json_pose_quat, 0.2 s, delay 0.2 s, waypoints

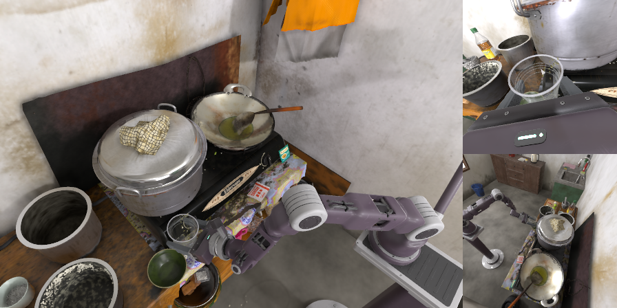R 579 387 193, 87 27 -42, 30 -95 0, 77. Camera 186 570 1021, 46 -48 -75, -71 -71 1
{"arm": {"position": [0.579, 0.387, 0.193], "rotation": [0.080, -0.833, -0.129, -0.532], "gripper": 0.077}}

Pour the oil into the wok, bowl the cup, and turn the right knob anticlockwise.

{"arm": {"position": [0.581, 0.455, 0.159], "rotation": [0.103, -0.828, -0.161, -0.526], "gripper": 0.075}}
